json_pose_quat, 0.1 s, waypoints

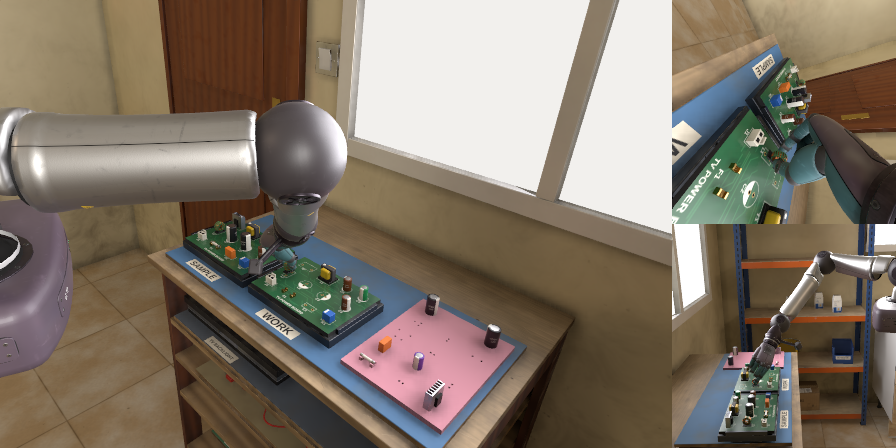R 544 274 871, 47 20 -86, -35 94 3, 0, tips 16 35 124, 17 56 126, 7 44 66, -10 42 59, -21 41 53. Camera 215 -527 1407, 43 78 -45, 89 -46 6
{"arm": {"position": [0.544, 0.274, 0.871], "rotation": [0.259, -0.168, 0.949, 0.062], "gripper": 0.000, "thumb": [0.016, 0.035, 0.124], "index": [0.017, 0.056, 0.126], "middle": [0.007, 0.044, 0.066], "ring": [-0.010, 0.042, 0.059], "little": [-0.021, 0.041, 0.053]}}

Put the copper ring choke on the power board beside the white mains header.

{"arm": {"position": [0.543, 0.273, 0.864], "thumb": [0.017, 0.040, 0.123], "index": [0.017, 0.051, 0.124], "middle": [0.007, 0.044, 0.065]}}
